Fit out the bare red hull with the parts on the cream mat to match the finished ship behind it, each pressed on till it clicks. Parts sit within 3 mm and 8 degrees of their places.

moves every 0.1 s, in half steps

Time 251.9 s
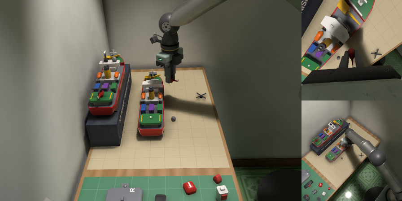C533 R511634486500600500571500570017e586532459

R458500409499550502500
R459500410500548500500
R459502408498548499500
R459502408500550500500
R459500410500550500500
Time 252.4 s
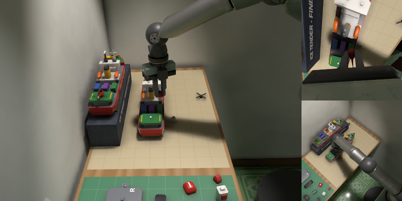C533 R500634460500600500595500530017e582541444

R461502412499548502500
R463508419499544502500
R474524446500530500500
R487538474500514500500
R495528493
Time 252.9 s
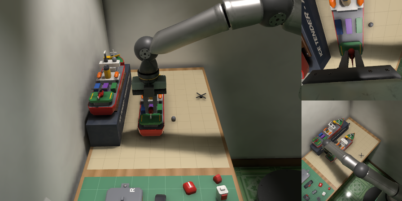C533 R492639443500600500600500497017e578552436

hold
hold
hold
R499504502501502498490
R499508502503502497500
